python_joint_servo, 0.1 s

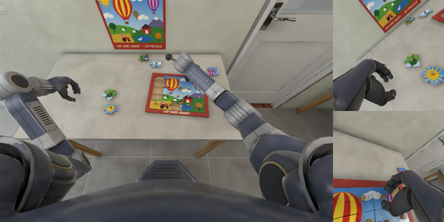R joints 10 51 -59 61 4 -85 78, 631 -135 45, 2 -3 -100, 78 -62 4, 23, tips 15 28 124, 23 66 125, 6 66 125, -9 41 63, -22 40 57. L joints 61 29 -23 102 33 -95 -25, 444 426 136, 0 0 -100, -100 0 0, 26, tips 15 -26 124, 24 -68 125, 6 -67 125, -10 -40 66, -21 -40 59. Torso joints 594. Base. Head 0 62. Camera 98 1 636, 47 0 -88, 0 -100 0
right.servo_j([0.178, 0.896, -1.032, 1.069, 0.066, -1.477, 1.360])
right.gripper.move(0.023)
right.move_thumb(0.015, 0.028, 0.124)
right.move_index(0.023, 0.066, 0.125)
right.move_middle(0.006, 0.066, 0.125)
right.move_ring(-0.009, 0.041, 0.063)
right.move_little(-0.022, 0.040, 0.057)
left.servo_j([1.065, 0.507, -0.400, 1.781, 0.573, -1.666, -0.433])
left.gripper.move(0.026)
left.move_thumb(0.015, -0.026, 0.124)
left.move_index(0.024, -0.068, 0.125)
left.move_middle(0.006, -0.067, 0.125)
left.move_ring(-0.010, -0.040, 0.066)
left.move_little(-0.021, -0.040, 0.059)
torso.move(0.594)
base.move(0.000, 0.000, 0.000)
head.move(0.001, 1.082)

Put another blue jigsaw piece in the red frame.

right.servo_j([0.231, 0.936, -1.044, 1.099, 0.115, -1.477, 1.294])
right.gripper.move(0.026)
right.move_thumb(0.015, 0.027, 0.124)
right.move_index(0.023, 0.067, 0.125)
right.move_middle(0.006, 0.067, 0.125)
right.move_ring(-0.009, 0.040, 0.065)
right.move_little(-0.021, 0.039, 0.059)
left.servo_j([1.064, 0.509, -0.400, 1.782, 0.573, -1.669, -0.430])
left.move_little(-0.021, -0.040, 0.060)
torso.move(0.593)
